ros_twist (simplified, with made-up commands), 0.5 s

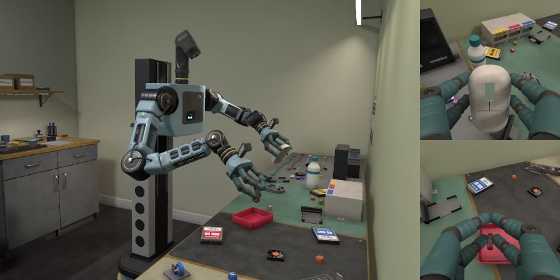R 547 -359 94, 77 -27 -57, -33 -94 0, 0, tips 19 -6 131, 19 7 130, -19 10 132, -19 -10 132. L 505 120 142, 73 -37 -57, -44 -90 1, 49, tips 18 32 131, 19 -33 131, -19 -35 131, -19 34 131. Base. Camera 830 -1293 386, -43 89 -14, 90 44 2

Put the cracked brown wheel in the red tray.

right_twist: {linear: {x: 0.002, y: -0.026, z: -0.001}, angular: {x: 0.01, y: 0.01, z: -0.02}}
right_gripper: {position: 0.000}
right_thumb: {thumb_x: 0.000, thumb_y: 0.000, thumb_z: 0.000}
right_index: {index_x: 0.000, index_y: 0.000, index_z: 0.000}
right_middle: {middle_x: 0.000, middle_y: 0.000, middle_z: 0.000}
right_ring: {ring_x: 0.000, ring_y: 0.000, ring_z: 0.000}
left_twist: {linear: {x: 0.000, y: -0.001, z: 0.000}, angular: {x: 0.00, y: 0.00, z: 0.00}}
left_gripper: {position: 0.034}
left_thumb: {thumb_x: 0.000, thumb_y: 0.000, thumb_z: 0.000}
left_index: {index_x: 0.000, index_y: 0.000, index_z: 0.000}
left_middle: {middle_x: 0.000, middle_y: 0.000, middle_z: 0.000}
left_ring: {ring_x: 0.000, ring_y: 0.000, ring_z: 0.000}
cmd_vel: {linear: {x: 0.000, y: 0.000}, angular: {z: 0.000}}
